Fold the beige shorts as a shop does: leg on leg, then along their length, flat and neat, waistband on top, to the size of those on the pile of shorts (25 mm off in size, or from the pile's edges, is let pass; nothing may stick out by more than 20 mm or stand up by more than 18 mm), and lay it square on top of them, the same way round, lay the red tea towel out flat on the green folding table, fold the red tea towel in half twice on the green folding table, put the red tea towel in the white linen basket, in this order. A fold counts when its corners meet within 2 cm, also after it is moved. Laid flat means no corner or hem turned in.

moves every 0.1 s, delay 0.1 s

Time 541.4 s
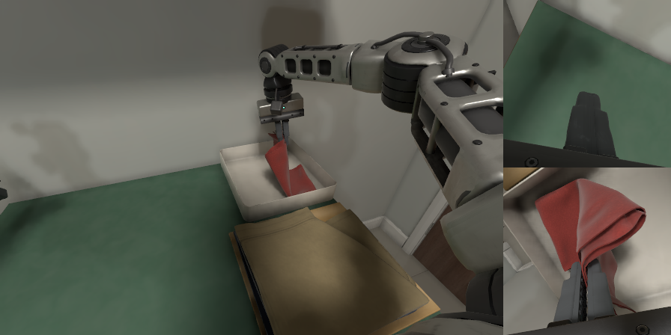C535 R521578391517599501402517493004e555517333 L364580342485583553588486546000e387547243 E469536

R491509500500503501500
R491509500500503502500
R491508500
R492507500500502501500
R493505500
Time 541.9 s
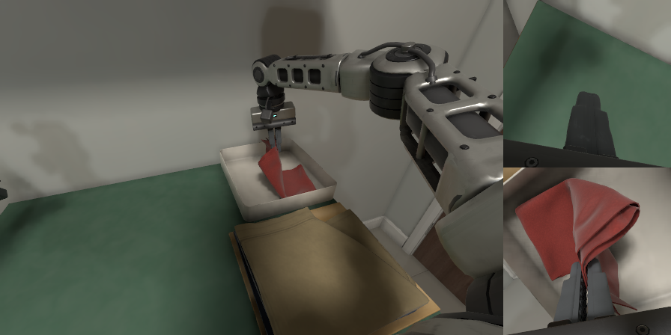C535 R516583391515599500401515497004e552520334 L364580342485583553588486546000e387547243 E469536

R494504500500501501500
R497503500
R499501500
R500500500
hold
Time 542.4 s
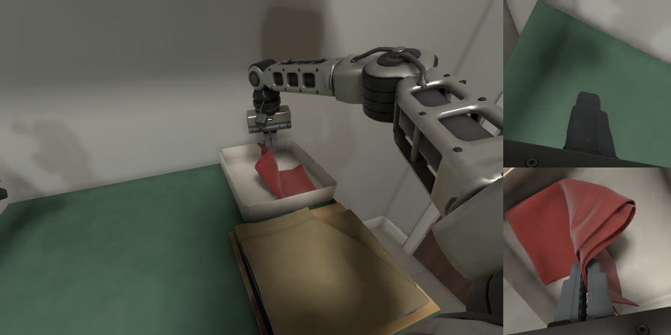C535 R513585391514599500401514499004e550521334 L364580342485583553588486546000e387547243 E469536

hold
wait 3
R499502499
R497504497500501501500
R495506496
R494507496500500502500
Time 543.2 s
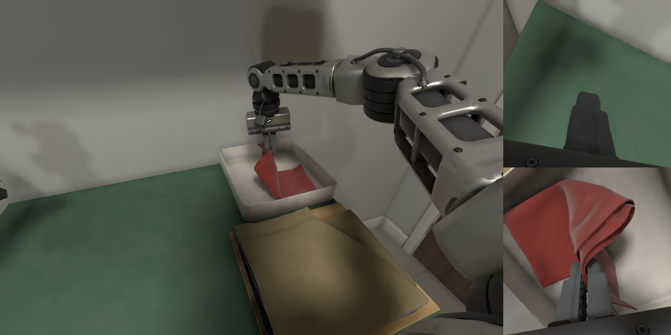C535 R512586390513599500401513500004e550521334 L364580342485583553588486546000e387547243 E469536

R493508496
R494509496500500502500
R493509495
R493508495500500501500
R493507496500500501500
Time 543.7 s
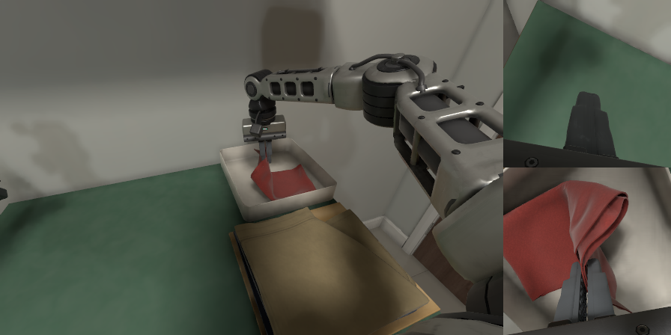C535 R509590388511599500401511499004e551523335 L364580342485583553588486546000e387547243 E469536

R494507496e498500500
R495506497500500501500e498499500
R495504498
R497502499500500501500
hold
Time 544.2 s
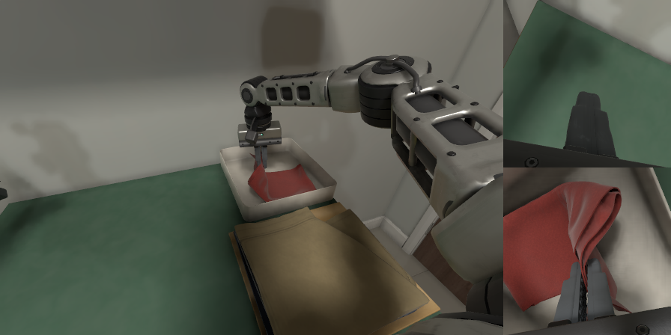C535 R506593386509600500400509499004e550524335 L364580342485583553588486546000e387547243 E469536

hold
hold
hold
hold
R499502499500499500500
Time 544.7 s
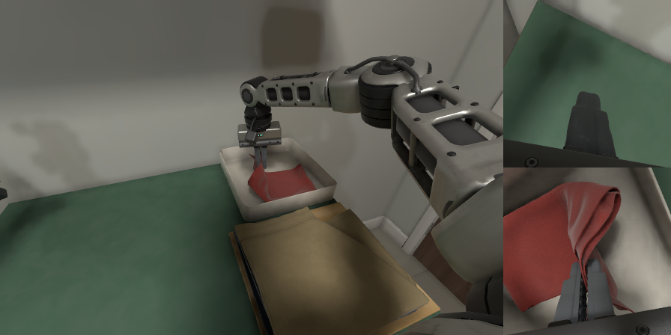C535 R506593386509600500400509499004e550524335 L364580342485583553588486546000e387547243 E469536

R496505498500498500500
R494507498500497500500
R494507498500497500500
R494507497500496500500
R493508497500496500500
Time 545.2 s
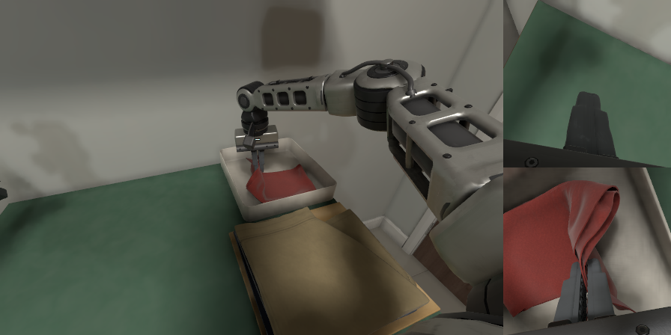C535 R504596385509600500401509495004e549525335 L364580342485583553588486546000e387547243 E469536

R493508498500496500500
R494507498500496501500
R495506498500496501500
R495506498500496500500
R495505499500497500500
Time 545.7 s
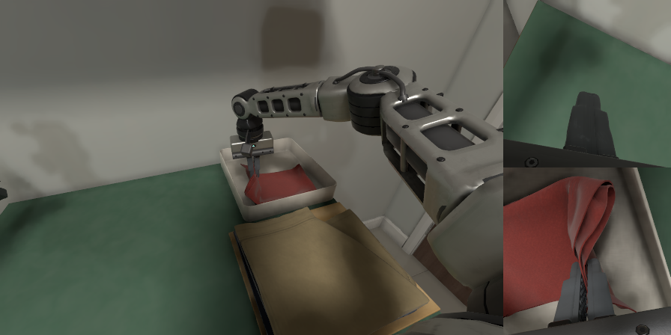C535 R500600384509600501401509487004e547527335 L364580342485583553588486546000e387547243 E469536

R497503499500498500500
hold
R500501500500499500500
hold
hold
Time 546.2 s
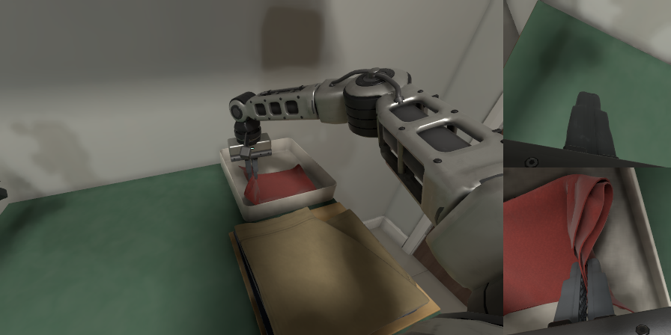C535 R499602383509600501402509484004e546528335 L364580342485583553588486546000e387547243 E469536

hold
R499501499500499499500
R498502499500497498500
R497503499501496497500
R497503499501495497500
R496503499501495497500
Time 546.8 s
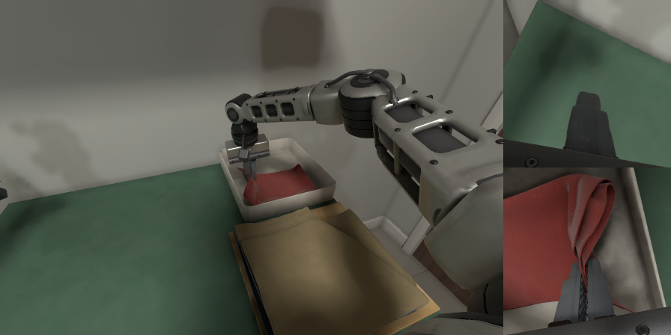C535 R498603383512599503403512479004e544528335 L364580342485583553588486546000e387547243 E469536

R496503499501495496500
R496503499501494496500
R497504499501494496500
R497504499501495496500
R497503499501495496500
